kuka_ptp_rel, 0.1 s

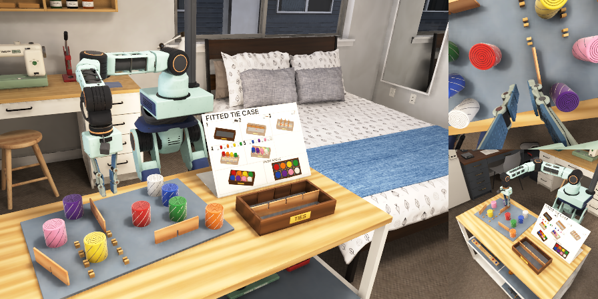R joints 78 85 85 73 -84 87 -12, 480 -411 897, 0 0 -100, 12 -99 0, 22. Torso joints 390. Base. Camera 1467 -611 1474, -77 48 -42, 51 86 4

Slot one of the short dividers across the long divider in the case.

PTP_REL {A1 0.32, A2 0.49, A3 -0.33, A4 -1.56, A5 -0.22, A6 -0.28, A7 -1.47}
SET_torso({t1 1.0})
